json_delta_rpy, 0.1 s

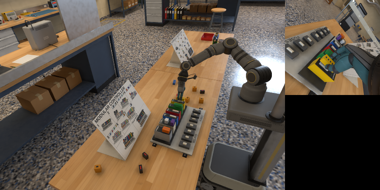R 477 139 122, 1 1 -100, -1 100 1, 14, tips 14 25 104, 19 52 105, 4 52 105. Base. Camera 234 1105 889, 39 -70 -60, -89 -44 -7

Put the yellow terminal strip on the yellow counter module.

{"arm": {"position": {"x": 0.8, "y": -1.0, "z": -5.0}, "rotation": {"roll": 0.2, "pitch": 0.0, "yaw": 1.1}, "grip": 0.00}}
